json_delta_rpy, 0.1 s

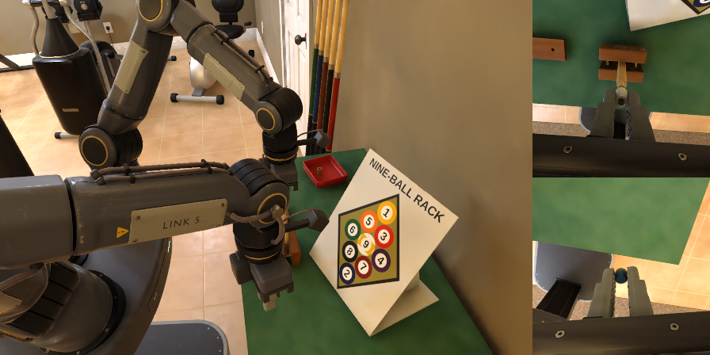R 422 -192 205, 0 0 -100, 38 -92 0, 12. L 458 67 176, 0 0 -100, 12 -99 0, 11. Base. Camera 453 -548 732, -3 78 -62, 100 -1 -7

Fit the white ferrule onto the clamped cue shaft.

{"right": {"grip": 0.00}, "left": {"position": {"x": -0.5, "y": -0.7, "z": -1.2}, "grip": 0.00}}
